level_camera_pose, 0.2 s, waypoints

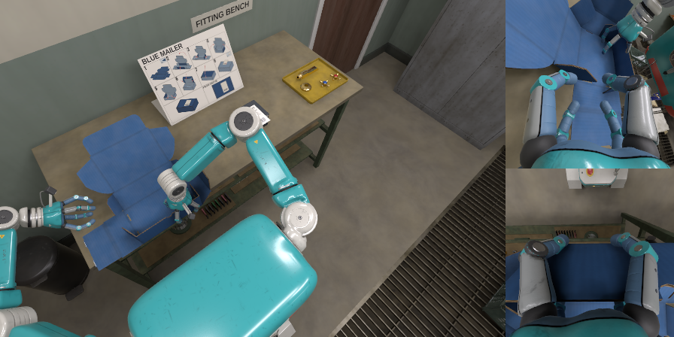R -229 967 406, -2 100 3, -99 -3 12, 79, tips 0 -47 123, 47 0 124, 0 45 123, -46 0 123. L -516 876 351, 80 49 35, 54 -84 -3, 52, tips 0 33 123, 33 0 123, 0 -33 123, -33 0 124. Base. Camera 1820, 3 85 52, 100 -3 0
R443742351498600503401497512079t500500500i500500500m500500500r500500500 L371719338580549535554416497052t500500500i500500500m500500500r500500500 B500500500

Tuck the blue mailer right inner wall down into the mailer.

R443745352500600499401500513086i500500499m500508500r498500502 L371725342584540538545411495052
